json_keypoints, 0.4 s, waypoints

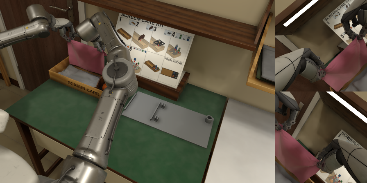R 819 95 198, 25 -1 -97, 96 12 24, 0, tips 18 45 133, 25 59 135, 7 58 135, -11 46 60. L 818 288 201, 24 -1 -97, -95 19 -24, 0, tips 18 -44 133, 26 -59 135, 7 -58 134, -11 -47 60. Base. Camera -63 -428 800, 72 24 -65, 39 -92 9
{"right": {"points": [789.7, 96.6, 314.7, 809.5, 94.0, 195.9, 828.7, 96.3, 200.8], "thumb": [17.6, 44.6, 133.3], "index": [25.3, 59.4, 135.4], "middle": [6.8, 58.2, 134.8], "ring": [-10.9, 46.4, 60.3]}, "left": {"points": [789.1, 289.5, 317.9, 808.8, 290.0, 199.0, 827.8, 286.2, 203.9], "thumb": [17.6, -44.1, 133.1], "index": [25.8, -58.6, 135.0], "middle": [6.8, -58.2, 133.9], "ring": [-10.9, -47.0, 60.3]}, "base": [0.0, 0.0, 0.000]}

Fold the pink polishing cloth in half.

{"right": {"points": [779.6, 96.7, 301.0, 798.3, 93.8, 182.1, 817.6, 96.2, 186.7], "thumb": [18.7, 55.0, 129.2], "index": [23.9, 52.2, 132.8], "middle": [6.3, 53.6, 132.2], "ring": [-10.9, 46.6, 61.0]}, "left": {"points": [780.3, 290.6, 303.9, 798.7, 290.8, 184.9, 817.8, 287.1, 189.5], "thumb": [18.4, -54.3, 129.3], "index": [24.0, -53.4, 133.0], "middle": [5.9, -54.8, 132.5], "ring": [-10.8, -47.0, 60.2]}, "base": [0.1, 0.0, 0.000]}
